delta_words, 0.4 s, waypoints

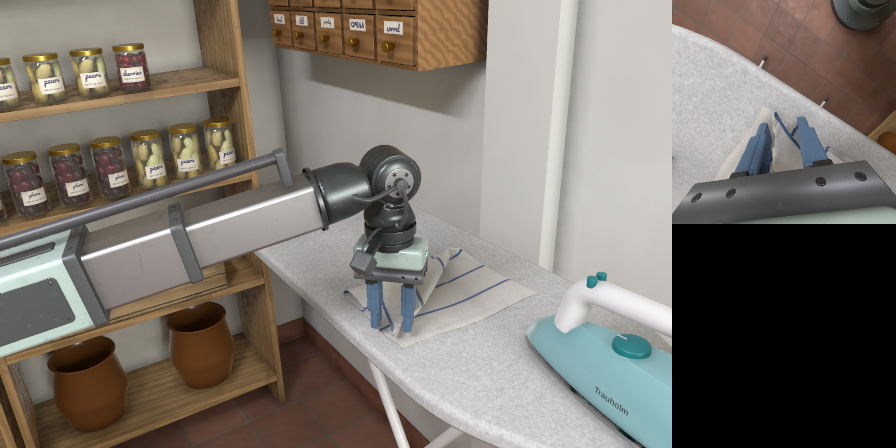R 53 463 719, 0 100 0, -96 0 29, 36. Camera 1371, -2 40 92, 100 6 0

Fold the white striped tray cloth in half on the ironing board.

R left 2 up 37 away 59 cw 2
